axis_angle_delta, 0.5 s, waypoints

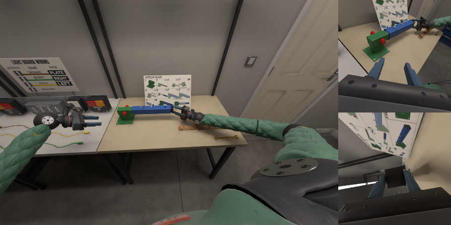R 766 -339 95, 79 62 1, 0 1 -100, 49. L 751 181 182, 23 -82 -53, -96 -27 0, 55. Camera 138 -34 676, 69 -29 -66, -39 -92 0

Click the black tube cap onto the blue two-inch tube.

right position: 0.5 1.2 0.1; rotation: 0.58 -0.73 0.35 0.2; gripper: 3.9
left position: 0.0 0.0 0.0; rotation: 0.13 0.18 0.98 0.9
